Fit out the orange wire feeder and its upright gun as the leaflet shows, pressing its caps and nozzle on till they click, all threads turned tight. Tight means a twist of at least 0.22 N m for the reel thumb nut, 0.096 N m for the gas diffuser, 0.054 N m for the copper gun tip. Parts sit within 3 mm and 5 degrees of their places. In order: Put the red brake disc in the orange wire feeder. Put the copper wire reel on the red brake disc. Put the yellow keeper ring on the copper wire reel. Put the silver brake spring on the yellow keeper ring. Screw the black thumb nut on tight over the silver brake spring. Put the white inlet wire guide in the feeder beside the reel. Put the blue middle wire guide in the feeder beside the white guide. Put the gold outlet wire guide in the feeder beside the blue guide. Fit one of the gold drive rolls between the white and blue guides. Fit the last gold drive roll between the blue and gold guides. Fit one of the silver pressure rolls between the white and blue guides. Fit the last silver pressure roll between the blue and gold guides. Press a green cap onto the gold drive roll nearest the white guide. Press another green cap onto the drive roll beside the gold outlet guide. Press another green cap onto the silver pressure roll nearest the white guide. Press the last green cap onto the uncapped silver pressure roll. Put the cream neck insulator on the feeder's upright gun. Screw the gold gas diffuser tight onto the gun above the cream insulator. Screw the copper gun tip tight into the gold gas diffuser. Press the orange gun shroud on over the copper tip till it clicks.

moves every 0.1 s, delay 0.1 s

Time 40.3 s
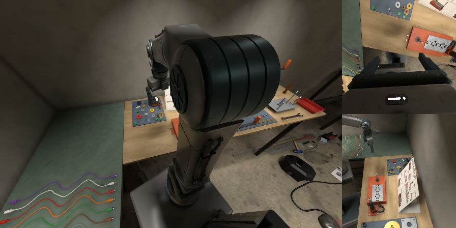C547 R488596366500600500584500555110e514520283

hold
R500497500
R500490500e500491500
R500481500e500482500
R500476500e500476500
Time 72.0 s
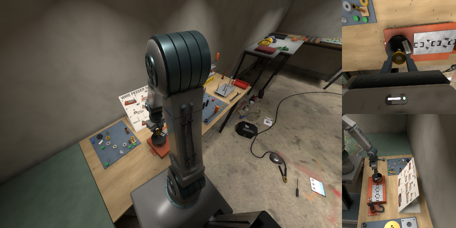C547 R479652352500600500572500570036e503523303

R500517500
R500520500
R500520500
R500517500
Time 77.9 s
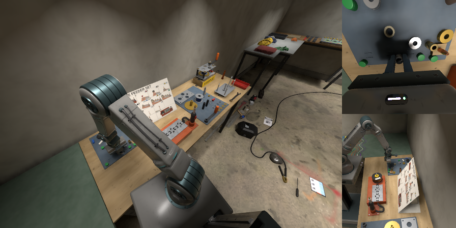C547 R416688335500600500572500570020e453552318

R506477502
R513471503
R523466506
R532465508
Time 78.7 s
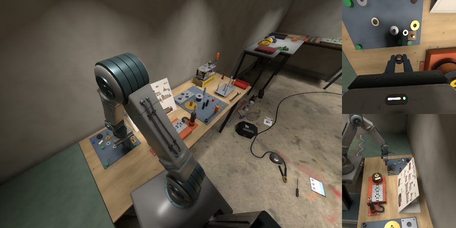C547 R433667339500600500572500570020e474535313

R545474511
R545475511
R545476512
R546478512
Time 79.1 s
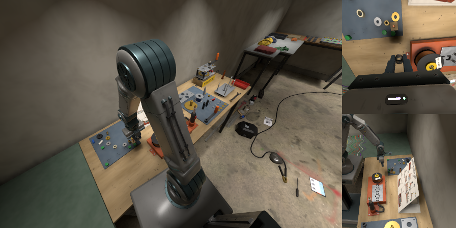C547 R450656344500600500572500570020e490527308

R547480512
R546483512
R541490510
R533497509
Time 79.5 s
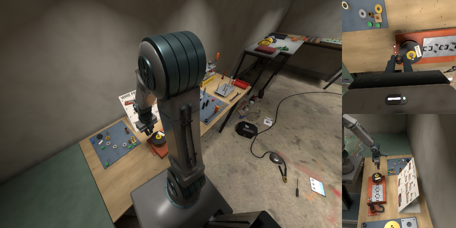C547 R469648349500600500572500570020e502523301

R522505506
R512508504
R505508502
R502505501
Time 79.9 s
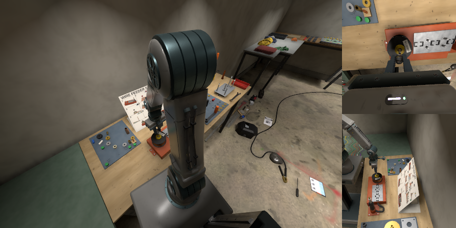C547 R479649352500600500572500570020e504523301

R500503500
hold
hold
hold
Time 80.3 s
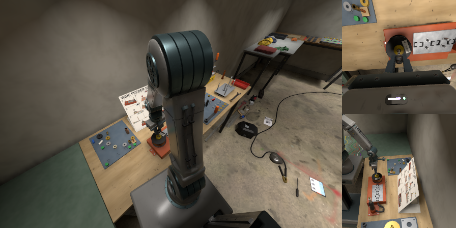C547 R479650352500600500572500570020e504523302

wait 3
R500503499
R501506499
R501510499500499500500
R501512500
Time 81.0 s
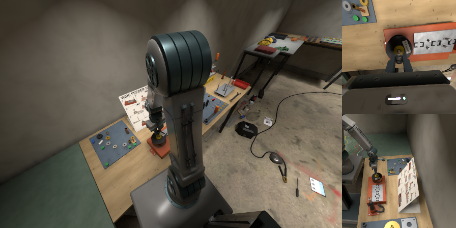C547 R479652352500600500572500570020e503523303

R500514500
R500515500
R500514500
R500513500
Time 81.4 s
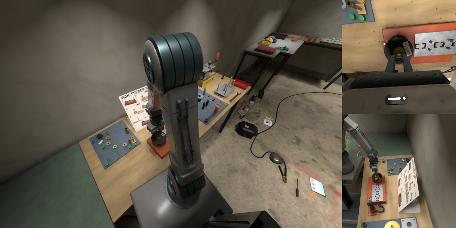C547 R480657352500600500571500570020e501525308

R500510500
R500508500
R500505500
R500503500
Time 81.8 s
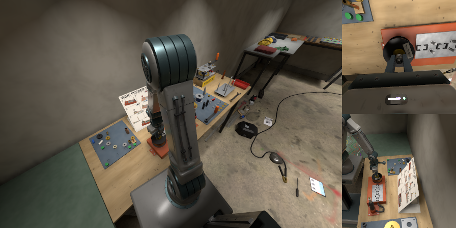C547 R480661352500600500571500570020e499526312

hold
hold
R500500500
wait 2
R500500500500500500510
R500499500
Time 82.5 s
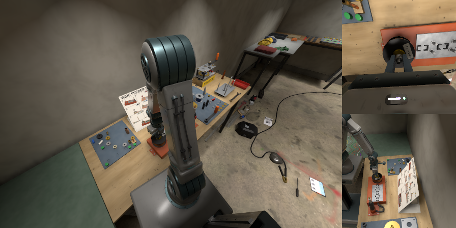C547 R479662352500600500571500570020e499527313

R500493500
R498486500
R489480501500499500500
R477478503
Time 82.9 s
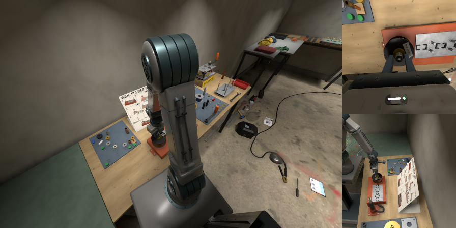C547 R479658352500600500571500570030e500526310

R461482506500497500500
R449488507500496500500
R442495507500494500500
R441499507500494500506
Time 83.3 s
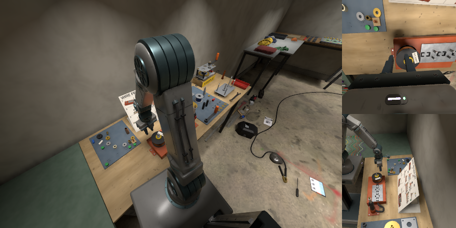C547 R462652354500600500568500573030e497525308

R442501507500494500500
R442502508500494501506
R442503508500494501500
R442504508500493501505
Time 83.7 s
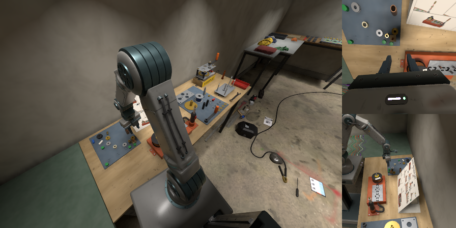C547 R439652357500600500561500579042e486530314

R442505507500493500500
R442506507501493500504
R442507507501493500500
R443507507500493501500
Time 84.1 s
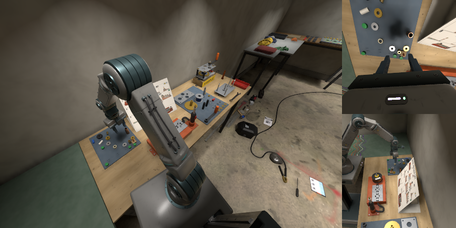C547 R415654359501600500554499584051e473538320

R443509508500494501500
R444511508500494501500
R443513507500494500500
R444515507500494500500
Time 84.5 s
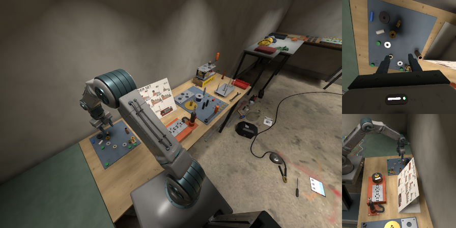C547 R392658362500600500546500589051e459551325

R446521507501494501500
R450525506501494501500
R461527505500496501500
R472526504500497501500
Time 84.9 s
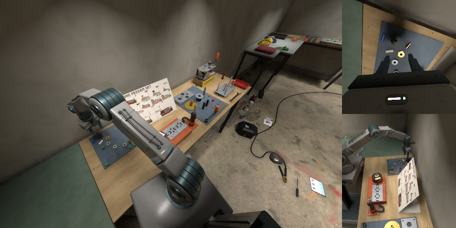C547 R371667364500600500538500592051e445570328

R485522503
R493516501
R498510501
R499506501
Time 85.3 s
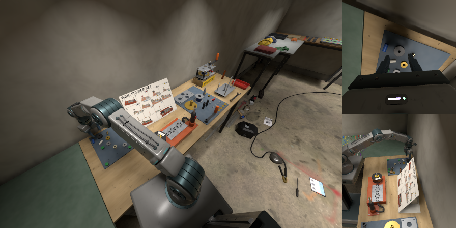C547 R365675365500600500537500593051e439582329

hold
R500501500
hold
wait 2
R500506501
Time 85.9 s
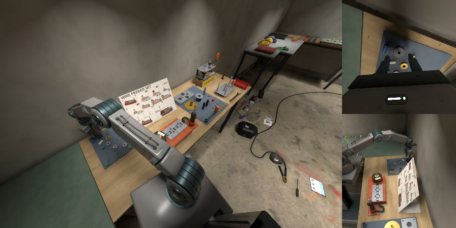C547 R365676365500600500537500593051e438583329

R500512501
R500521501500501500500
R500525500
R500524499500501499500
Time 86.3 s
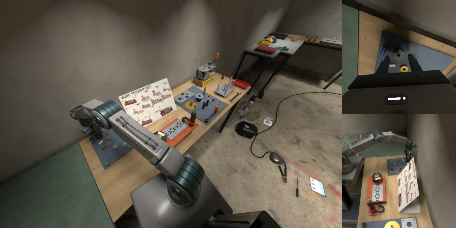C547 R365682365500600500538500593051e438586330

R500517500
R500510500
hold
R500502500
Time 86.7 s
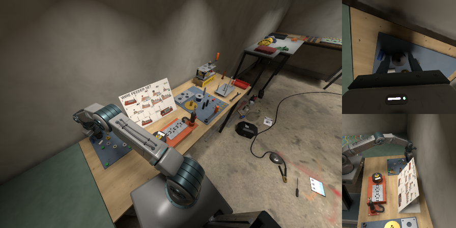C547 R365688365500600500538500592051e436591330

hold
R500500500500500501473
hold
hold
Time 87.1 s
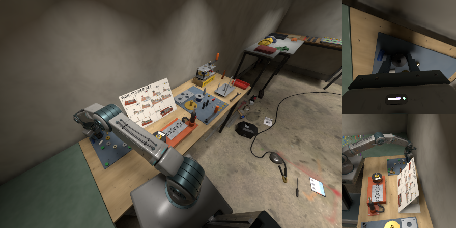C547 R365689365500600500538500592039e436591330

hold
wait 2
R501493500
R502486500
R510476499500501500500
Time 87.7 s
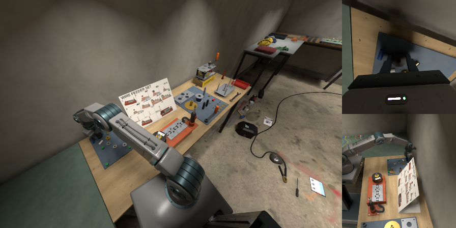C547 R365687365499600500538500592038e437590330

R521472497
R535469496500503500500
R545471494500504500500
R552473494500505499500
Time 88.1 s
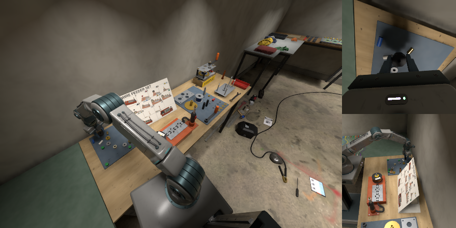C547 R375676364499600500541500591038e442576330

R554476493500506499500
R554478493500506499500
R554479493499506500500
R555480494499506500500
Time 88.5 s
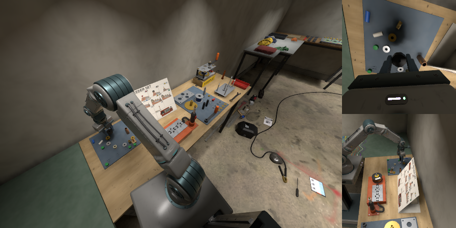C547 R396667361500600501548499588038e455556327

R555481493499507499500
R555482493500507499500
R555482493500507499500
R556482493500506500500
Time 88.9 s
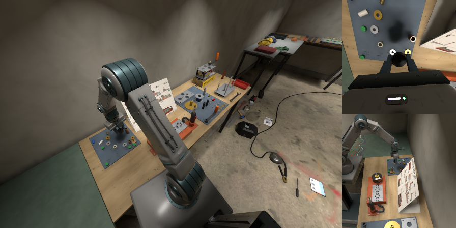C547 R419659359500600501556500583038e470542322

R556483493500506500500
R556484493499506499500
R555485493499507499500
R556486493500506499500
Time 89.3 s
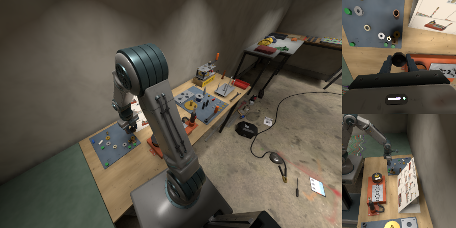C547 R441652356500600500563500578038e484531315

R557487493500506500500
R557489492500506500500
R555491493499505500500
R548496494500504499500
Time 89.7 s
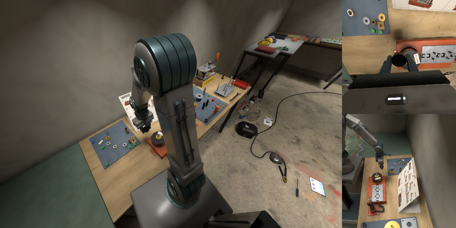C547 R464648354499600501569500572038e497525306

R538501495500503499500
R526506497
R515508499
R507507500
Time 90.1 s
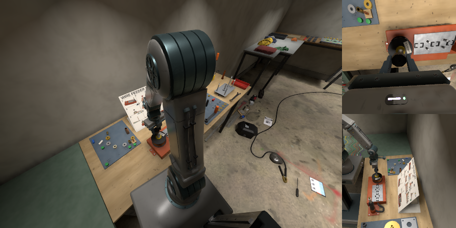C547 R478648352500600500571500570038e504522301

R503505500
R501503500
hold
hold
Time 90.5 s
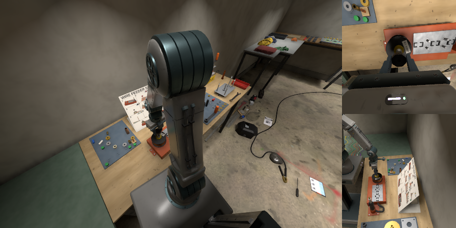C547 R479650352500600500571500570038e504523302

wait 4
R500501500
R500503500
R500505500
R500506500
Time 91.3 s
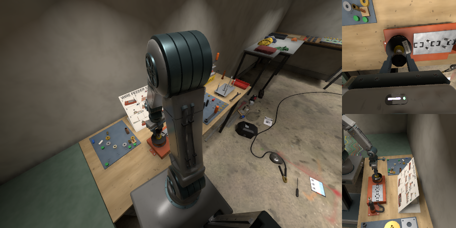C547 R479651352500600500571500570038e503523303

R500506500
R500505500
R500505500
R500505500
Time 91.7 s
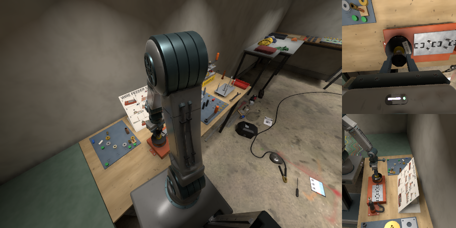C547 R479653352500600500571500570038e502524305

R500506500
R500505500
R500504500
hold
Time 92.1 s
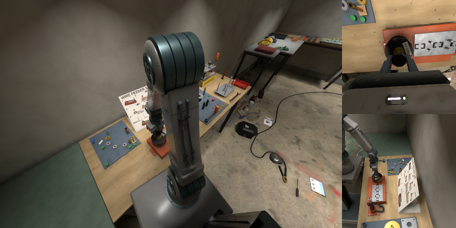C547 R479655352500600500571500570038e501524307

R500500500
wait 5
R500500500500508500507
R500500500500518500500
R500500500500534500500
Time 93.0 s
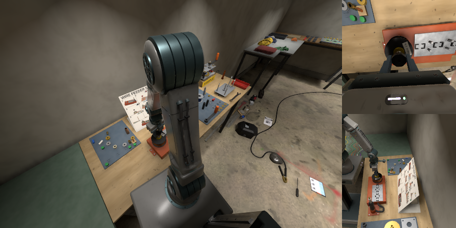C547 R479656352500600500574500568039e501524307

R500500500500547500500
R500500500500555500500
R500500500500557500500
R500500500500557500500
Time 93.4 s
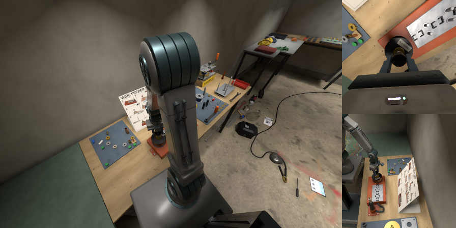C547 R479656352500600500599500515039e499524306

R500500500500557501500
R500500499500557500500
R500500499500557500500
R500500499500557500500
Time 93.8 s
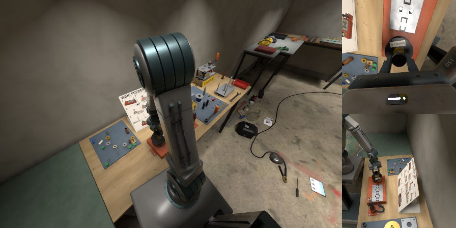C547 R479656352500600500580500440039e497525305

R500500499500557500500
R500500499500557500500
R500500500500557500500
R499500500500556500500
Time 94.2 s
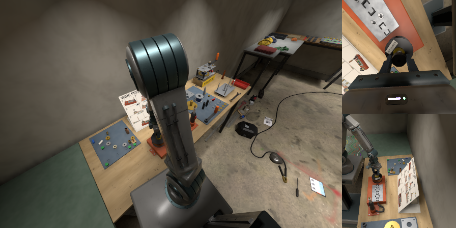C547 R479656352500600500514500401039e494525304

R499500500500556500500
R499500500500557500500
R499500500500554500500
R499500500500535500500
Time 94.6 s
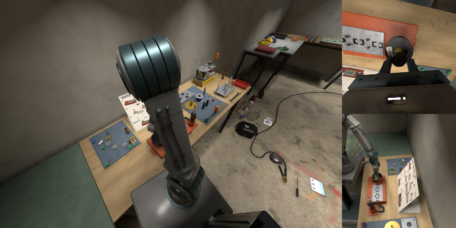C547 R479656352500600500440500420039e490525302

R500500500500514500500
hold
hold
R500500500500500500510
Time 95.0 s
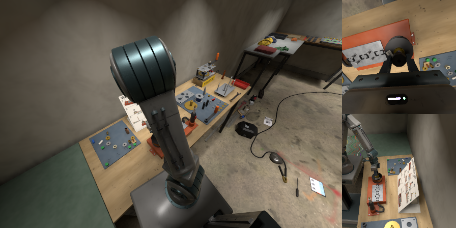C547 R479656352500600500418500443039e489526301

R500500500500500500509
hold
hold
R500500500500496500500
R499501500500488500500
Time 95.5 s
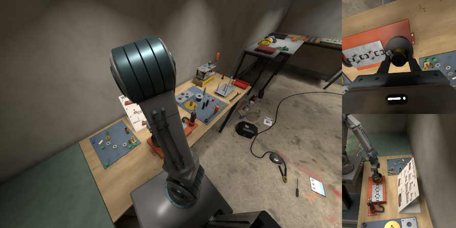C547 R479656352500600500418500443048e489526301

R499501500500475500500
R500500501500460500500
R501500501500449500500
R501500500500445500500
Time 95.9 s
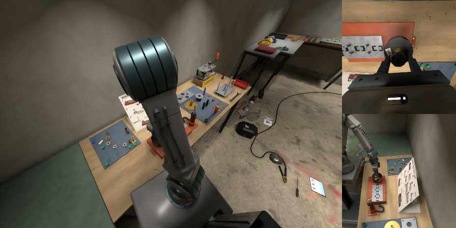C547 R479656352500600500441500420048e490525302

R500500500500445500500
R500499500500445500500
R500500500500444500500
R500500500500444500500
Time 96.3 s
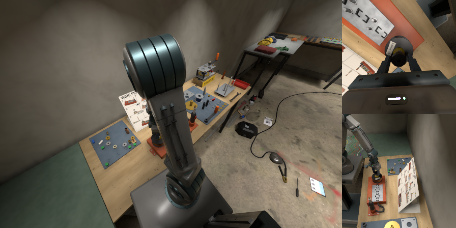C547 R479656352500600500513500401048e494525304

R500500500500445500500
R500500500500445500500
R500500500500445500500
R500500500500445500500
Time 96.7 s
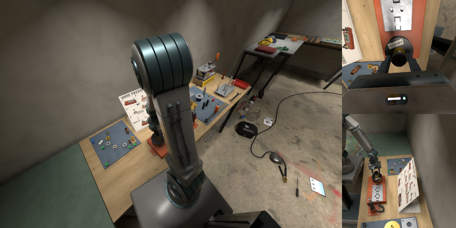C547 R479656352500600500579500438048e497525305

R500500500500444500500
R500500500499444500500
R500500500499445500500
R500500500500445500500
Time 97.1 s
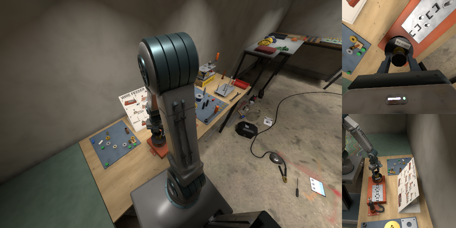C547 R479656352500600500599500511048e499525307

R500500500500444500500
R500499500500444500500
R500500500500445500500
R501500500500445500500
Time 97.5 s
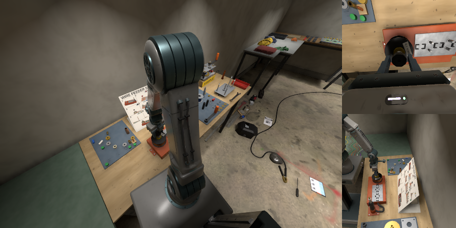C547 R479656352500600500564500577048e502525308

R501500500500445500500
R500500500500445500500
R500500500500445500500
R500500500500444500500
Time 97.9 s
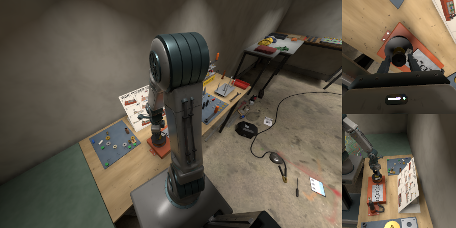C547 R479656352500600500492500600048e504525309

R500500500500444500500
R500500500500444500500
R500500500500445500500
R500500500500445500500
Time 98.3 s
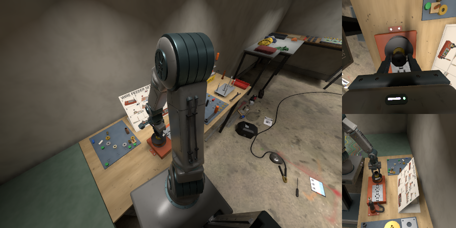C547 R479656352500600500424500566048e507525310

R500500500500456500500
R500500500500477500500
R500500500500493500500
hold
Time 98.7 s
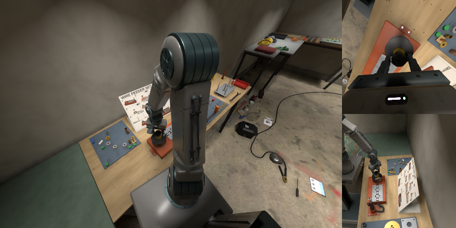C547 R479656352500600500401500513048e509525311

R500500500500500500487
hold
hold
hold
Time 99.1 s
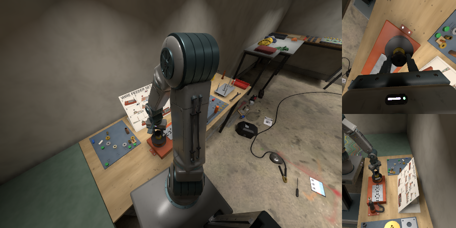C547 R479656352500600500401500512039e509525311

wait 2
R500500500500508500500
R500500500500518500500
R500500500500534500500
R500500500500547500500
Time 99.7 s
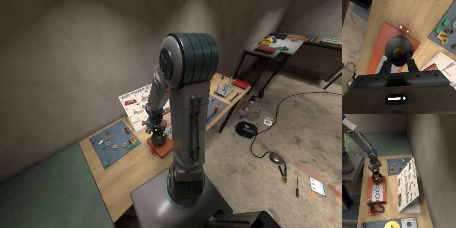C547 R479656352500600500404500528039e509525311

R500500500500555500500
R500500500500557500500
R500500500500557500500
R500500500500556500500
